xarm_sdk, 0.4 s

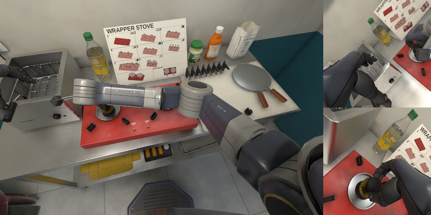R 493 199 139, 2 -1 -100, 98 18 2, 37, tips 15 20 124, 24 72 125, 6 73 125, -10 43 56, -22 42 51. L 422 381 312, 0 0 -100, -98 20 0, 96, tips 15 12 123, 21 -106 124, 4 -106 125, -13 -107 122, -28 -104 102. Base. Head -7 57. Camera 103 -5 665, 53 -7 -84, -12 -99 0
right.set_servo_cartesian([493.4, 199.2, 139.4, 179.0, 0.5, 100.1])
right.set_gripper_position(329)
right.move_thumb(15.5, 20.3, 124.4)
right.move_index(23.8, 71.9, 125.2)
right.move_middle(6.4, 73.0, 125.2)
right.move_ring(-9.9, 43.0, 55.6)
right.move_little(-21.7, 41.6, 50.9)
left.set_servo_cartesian([421.8, 381.2, 311.8, 179.8, -0.1, -101.4])
left.set_gripper_position(850)
left.move_thumb(15.1, 12.0, 123.1)
left.move_index(21.1, -105.7, 124.2)
left.move_middle(4.0, -106.2, 125.3)
left.move_ring(-12.5, -106.9, 121.5)
left.move_little(-28.1, -104.4, 102.2)
base.move(0.0, 0.0, 0.0)
head.move(-6.9, 57.3)

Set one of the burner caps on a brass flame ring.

right.set_servo_cartesian([494.5, 197.8, 130.3, 178.7, -0.5, 100.6])
right.set_gripper_position(198)
right.move_thumb(16.5, 37.4, 121.0)
right.move_index(22.7, 63.7, 124.2)
right.move_middle(6.3, 64.7, 122.9)
right.move_ring(-10.0, 43.2, 55.4)
right.move_little(-21.1, 40.8, 51.8)
left.set_servo_cartesian([421.6, 381.4, 311.6, 179.8, 0.0, -101.4])
